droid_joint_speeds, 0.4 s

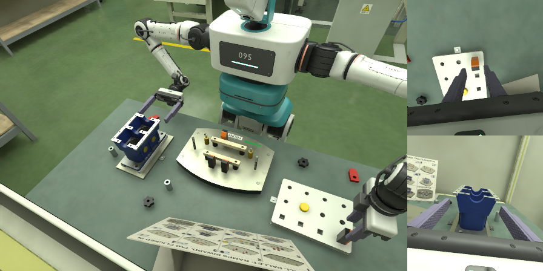R joints 13 91 -93 135 -88 -80 -44, 346 -333 131, 100 9 0, 9 -100 0, 128. L joints 109 74 -111 90 -84 87 -68, 447 473 124, 0 -1 -100, 99 12 0, 44. Torso joints 348. Base. Camera 818 277 796, -53 -39 -75, -51 85 -8

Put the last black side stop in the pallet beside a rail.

[0.00, 0.00, 0.00, 0.00, 0.00, 0.00, 0.00, 0.00, -0.02, 0.00, -0.01, -0.03, -0.01, -0.01, -0.08, 0.66, 0.000, 0.000, 0.000, 0.000]
